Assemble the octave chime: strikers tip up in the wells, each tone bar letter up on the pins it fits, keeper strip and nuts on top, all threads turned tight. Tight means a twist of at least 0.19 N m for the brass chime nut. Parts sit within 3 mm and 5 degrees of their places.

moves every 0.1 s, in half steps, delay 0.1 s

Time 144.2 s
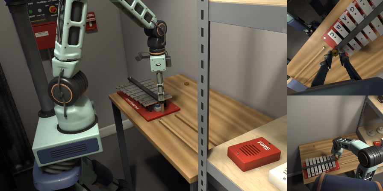C526 R508622493500600501525499597025e454498449

R500506500500610500500
R500506500500608500500
R500504500502610500500
R500504498502608500500
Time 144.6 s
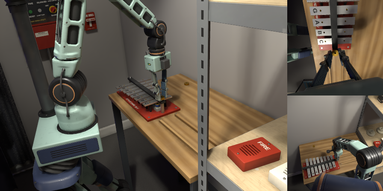C526 R508622493501600501588499548025e453497451

R500504498500608502500
R500504500500610502500
R500504498500610500500
R500504498500608500500
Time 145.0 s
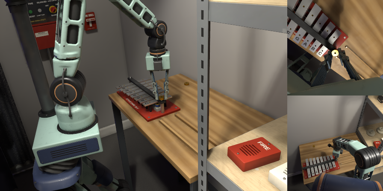C526 R508622493500600500598500480024e453497453

R500504498502608500500
R498504498502610500500
R498504500500610500500
R498504500500608502500
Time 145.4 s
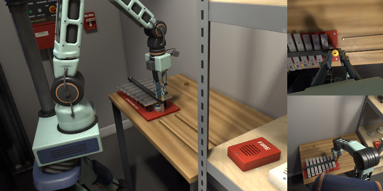C526 R509622493501600500544500410024e451497454

R498504500502608502500
R498504500502608502500
R498504500502608500500
R498504500500610500500
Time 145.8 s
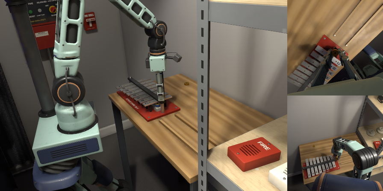C526 R509622493500600500467500406024e451497456

R498504500500610500500
R498504500502608500500
R498502500502610500500
R498502500502610500500
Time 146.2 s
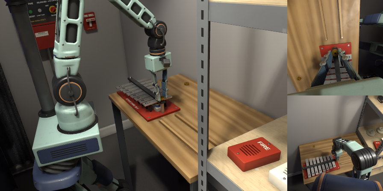C526 R508622493500600500409500459024e450497457

R500502500502610500500
R500502500502610500500
R500502500502608500500
R500502500500608500500
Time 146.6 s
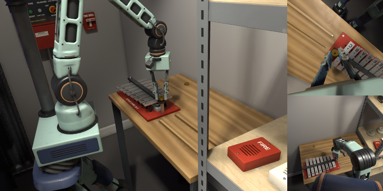C526 R508622493500600500407500538024e449497458

R500502500500602500500
R500502500502562500500
R500502500502524500500
hold
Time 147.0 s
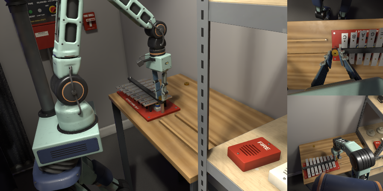C526 R508622493501600500436500577024e449497459

hold
R500500500500490502512
R500498500500474500500
R500498500500440500500
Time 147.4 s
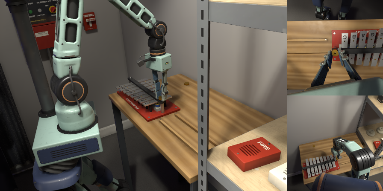C526 R508622493500600500429500571031e449497458

R500498500500408500500
R500500500500394500500
R500500500500390500500
R500500500500390500500
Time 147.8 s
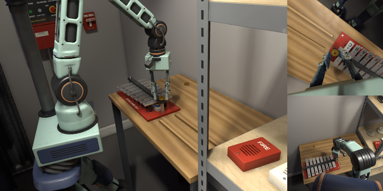C526 R508622493500600500400500504036e449497457

R500500500500388500500
R500500500500390500500
R500500500498392500500
R500500500498390500500
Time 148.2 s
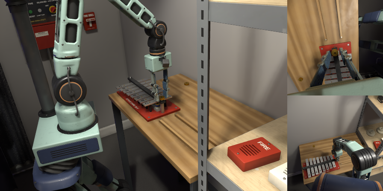C526 R508622493500600500429500429036e450497457

R500500500500390500500
R500500500500390500500
R500500500500392500500
R500500500498390500500e508502488
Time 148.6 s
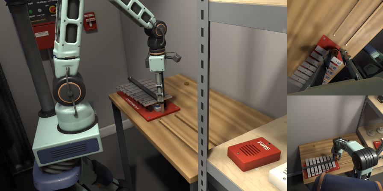C526 R508622493500600500503500400036e450497456

R500500500498388500500
R502500500500390500500
R500500500500390500500
R500500500500392500500
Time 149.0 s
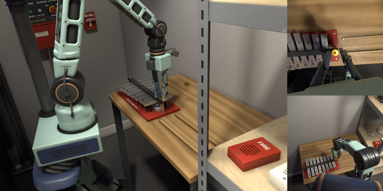C526 R508622493501600500576500435036e451497453

R500500500498390500500
R500500500498392500500
R500500500500390500500
R500500500500390500500
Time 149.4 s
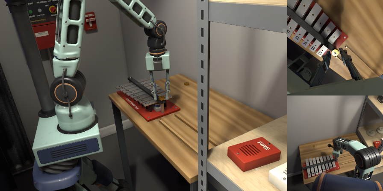C526 R508622493500600500599500511036e452497452

R500502500500390500500
R500500500498390500500
R500500500498390500500
R500500500500390500500
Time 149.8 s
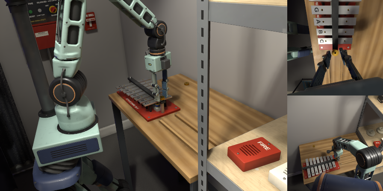C526 R508622493500600500567500574036e453498451

R500500500500390500500
R500500500500392500500
R500500500500394500500
R500500500500418500500
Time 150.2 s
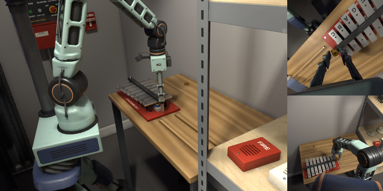C526 R508622493500600501481499598036e455498448

R500500500500446500500
R500500500500458500500
R500500500500460500500
R498502500500460500500e519506474
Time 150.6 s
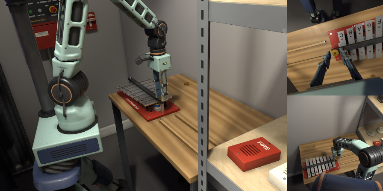C526 R508622493500600501447499585036e456498447

R500500500500472500500e523508466
R502500498500488500500
hold
hold
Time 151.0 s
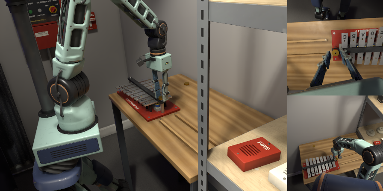C526 R508622493500600500436500577036e459499443

R500500500500512500480e504502494
R500500500500528500500
R500500500500562500500e496498504
R500500500500592500500
